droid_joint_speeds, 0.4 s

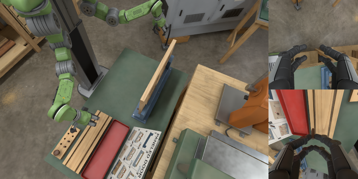R joints 48 -16 70 61 146 145 -97, 426 -438 145, 30 23 -92, -95 3 -30, 4, tips 18 -11 146, 18 10 146, -18 6 145, -18 -5 146. L joints 20 -24 77 66 128 124 -68, 496 390 170, 26 25 -93, 97 -7 25, 35, tips 19 25 146, 18 -26 147, -18 -26 147, -18 25 147. Torso joints 687. Base. Camera 712 -497 972, -19 38 -91, 88 47 1

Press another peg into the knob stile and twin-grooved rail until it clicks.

[-0.56, -0.37, 0.08, 0.55, 0.13, -0.44, 0.23, 1.00, 0.000, 0.000, 0.000, 0.000, 0.000, 0.000, 0.000, 0.000, 0.000, 0.000, 0.000, 0.000, 0.00, 0.00, -0.01, 0.00, 0.00, -0.01, 0.00, 0.73, 0.000, 0.000, 0.000, 0.000, 0.000, 0.000, 0.000, 0.000, 0.000, 0.000, 0.000, 0.000, 0.002, 0.000, 0.000, 0.000]
